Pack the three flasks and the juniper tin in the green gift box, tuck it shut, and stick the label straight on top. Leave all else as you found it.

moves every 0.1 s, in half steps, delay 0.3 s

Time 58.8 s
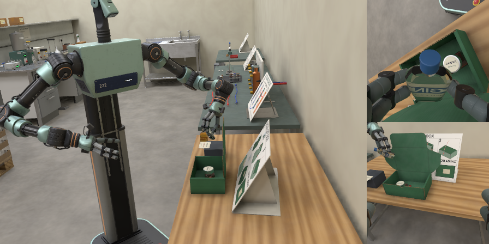C519 R419636576593533514514501401126t500425646i512574647m488574647e297605608 L519652643463582457558556559041t500530645i512472646m488471646e501609737

L473556411491540443500
L476550423493534449500
L482540442497526458500
L490526467500516474500
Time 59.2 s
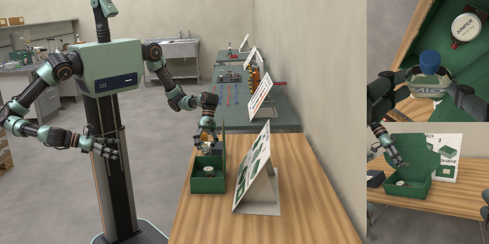C519 R419636576593533514514501401126t500425646i512574647m488574647e297605608 L512664622486587453591530529041t500530645i512472646m488471646e478631714

L495510489500506489500
hold
L502500504499500498500
hold
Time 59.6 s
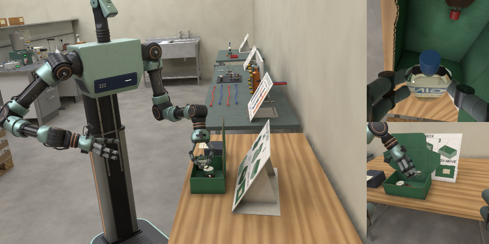C519 R418636576594533514514501401126t500425646i512574647m488574647e297605608 L509673608503588452600501508041t500530645i512472646m488471646e460636699

hold
L503508503
L512524502
L518546501
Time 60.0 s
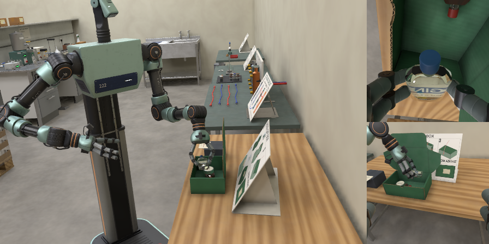C519 R419636576593533514514501401126t500425646i512574647m488574647e297605608 L509674608504588452600500508041t500530645i512472646m488471646e459636699

L522564501
L518574501
L510574502
L503562503
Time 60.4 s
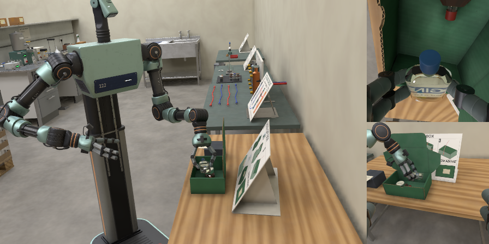C519 R418636576594533514514501401126t500425646i512574647m488574647e297605608 L511679608504588452600500508041t500530645i512472646m488471646e461636699

L501548502
L501530502
L499520503
L499508503
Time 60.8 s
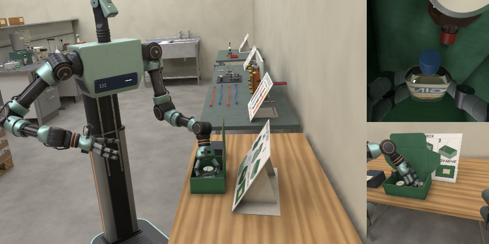C519 R419636576593533514514501401126t500425646i512574647m488574647e297605608 L514696608504588452600500508041t500530645i512472646m488471646e463636698

hold
hold
L501498502500500500500
Li500510498m500513496
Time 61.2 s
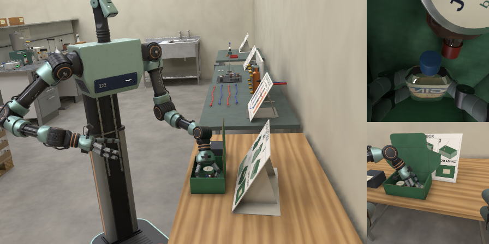C519 R418636576594533514514501401126t500425646i512574647m488574647e297605608 L514700607504588452600500508041t500530645i512472646m488471646e463635697

hold
hold
hold
Lt500492498i500506499m500507498
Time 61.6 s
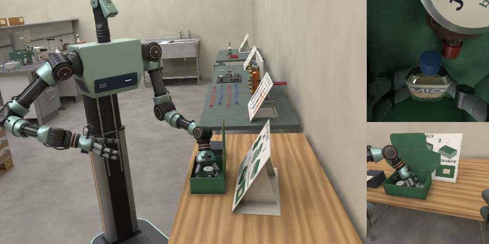C519 R419636576593533514514501401126t500425646i512574647m488574647e297605608 L514700607504588452600500508041t500530645i512472646m488471646e463635697

Lt500499500i500501500m500501500
Lt500501500i500499500m500499500
Lt500502500i500497500m500497500
Lt500503500i500496500m500496500
Lt500505500i500493500m500494500
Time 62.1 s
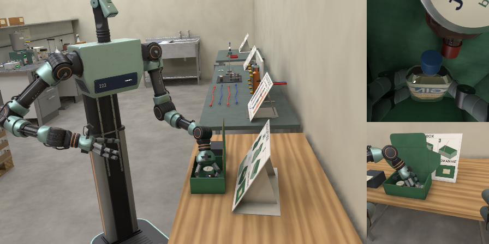C519 R419636576594533514514501401126t500425646i512574647m488574647e297605608 L514700607504588452600500508043t500532645i512472646m488471646e463635697

Lt500505500i500492501
Lt500503500i500492501
Li500493501
Li500494500
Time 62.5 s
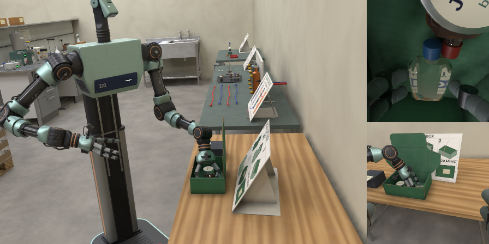C519 R419636576594533514514501401126t500425646i512574647m488574647e297605608 L514700607504588452600500508049t500535645i512469646m488468646e463635697

L499496503m500499501
L499488503
L499464503i500501500
L497428503i500503500
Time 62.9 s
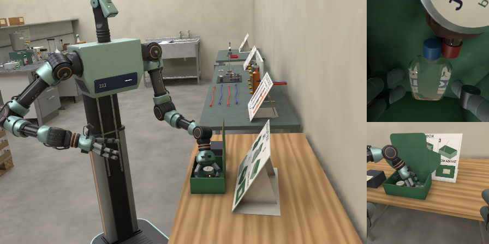C519 R419636576593533514514501401126t500425646i512574647m488574647e297605608 L514700607504588452600500508057t500537645i512462647m488464646e463635697

L489402505
L475394508499498503500i500503500
L472414531490482507500t500502500i500501500m500498500
L486444569473452514500i500499500
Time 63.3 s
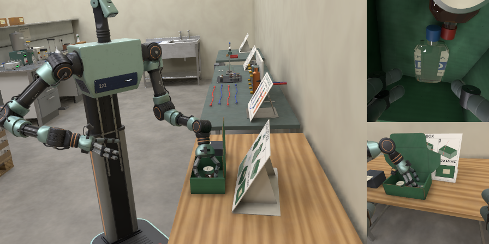C519 R419636576594533514514501401126t500425646i512574647m488574647e297605608 L513692608504588452600500508058t500537645i512461647m488463647e462636699

L498468597461432521500i500499500
L505482609454426524500
L510490605451432528500
L510494594453444529500
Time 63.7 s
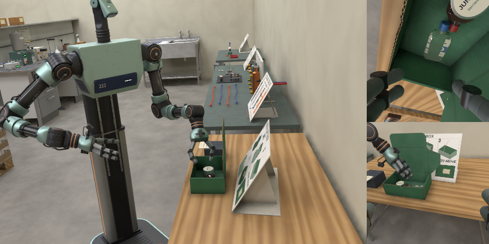C519 R418636575594532514515502401126t500425646i512574647m488574647e297605608 L509673617511581443595509531059t500539645i512463647m488462647e458636711

L510496585455454528500
L511500582457462531500
L510502585456472539500
L512504589455478543500
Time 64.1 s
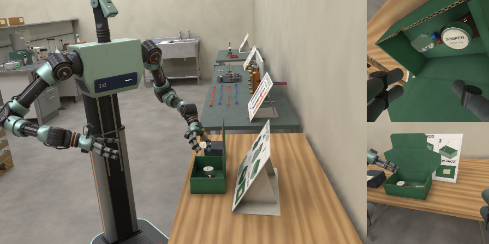C519 R418635576594533514514501401126t500425646i512574647m488574647e297605608 L511670636526565429570538561060t500539645i512462647m488462647e460623748

L513502577463484542500
L509500561473492538500
L505500552478498535500
L505500552480500535500
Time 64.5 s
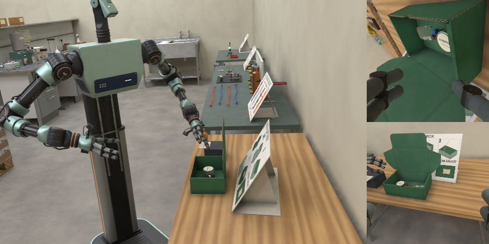C519 R419636576594532514514501401126t500425646i512574647m488574647e297605608 L513670654528548417540573556060t500539645i512462647m488462647e472602767

L506498560479500542500
L509496583478500560500
L511494602477502573500
L510494611482500580500
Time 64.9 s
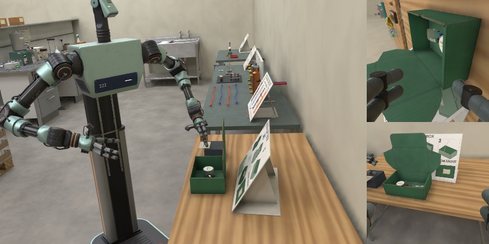C519 R419636576594533514514501401126t500425646i512574647m488574647e297605608 L515670667518539410515590542060t500539645i512462647m488462647e481590770

L509498618488498584500
L505502619495494580500
L502506621501488578500
L499510620506482576500
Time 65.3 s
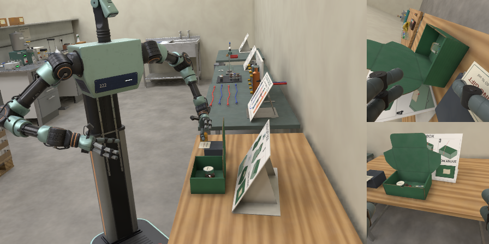C519 R419636576593533514514501401126t500425646i512574647m488574647e297605608 L517669690498528404461588527060t500539645i512462647m488462647e489582770

L499514616509478572500
L498520618514474568500
L496526613517472560500
L497534610521472550500
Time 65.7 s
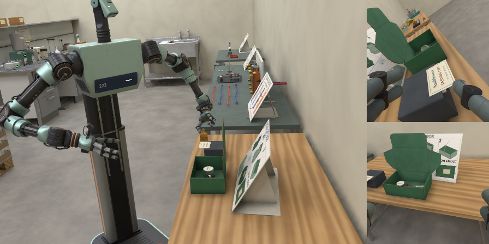C519 R419636576593533514514501401126t500425646i512574647m488574647e297605608 L517671717492527404416551521060t500539645i512462647m488462647e486584771

L497538599523476538500
L498536581522482525500
L499528555516490513500
L501514523511496504500
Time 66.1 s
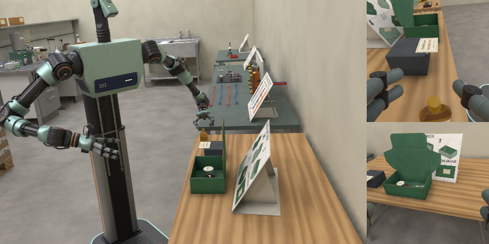C519 R419636576593533514514501401126t500425646i512574647m488574647e297605608 L517677742498538407401510506060t500539645i512462647m488462647e480589771

L501504506
hold
hold
hold
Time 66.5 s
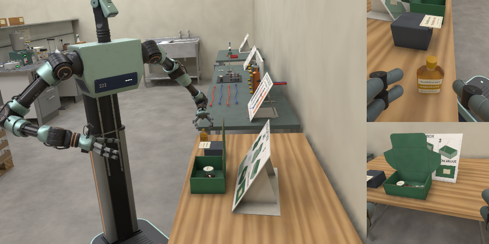C519 R419636576593533514514501401126t500425646i512574647m488574647e297605608 L516683752500547411400500500060t500539645i512462647m488462647e479594769

hold
hold
L501500497
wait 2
L497500499
L497510493500498500500
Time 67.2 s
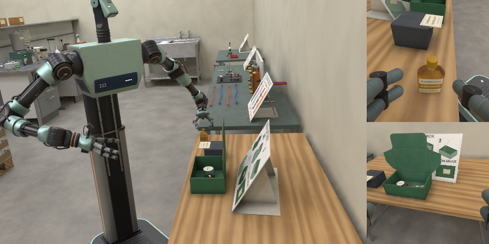C519 R419636576593533514514501401126t500425646i512574647m488574647e297605608 L517683752500547412400500500060t500539645i512462647m488462647e479594769

L494522485
L492534477500496500500
L492542471500496500500
L495538467
L497528468500498500500
